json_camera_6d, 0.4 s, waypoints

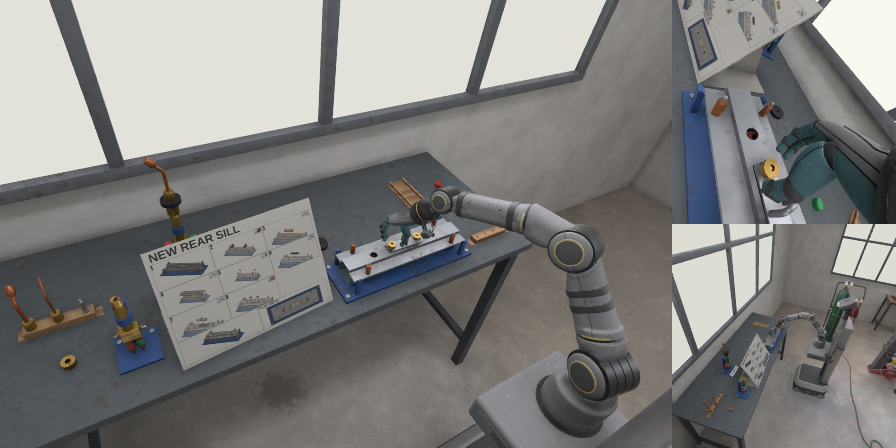R 167 46 1221, -7 74 67, -87 -37 32, 38, tips 12 14 104, 20 64 105, 5 64 106. Base. Camera 960, 7 -74 -67
{"arm": {"position": [0.167, 0.046, 1.221], "rotation": [-0.487, 0.563, -0.668, -0.871, -0.372, 0.321], "gripper": 0.038, "thumb": [0.012, 0.014, 0.104], "index": [0.020, 0.064, 0.105], "middle": [0.005, 0.064, 0.106]}, "base": [0.000, 0.000, 0.000]}

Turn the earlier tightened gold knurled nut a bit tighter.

{"arm": {"position": [0.162, 0.059, 1.236], "rotation": [-0.479, 0.567, -0.670, -0.875, -0.367, 0.315], "gripper": 0.038, "thumb": [0.012, 0.014, 0.104], "index": [0.020, 0.064, 0.106], "middle": [0.005, 0.064, 0.105]}, "base": [0.000, 0.000, 0.000]}
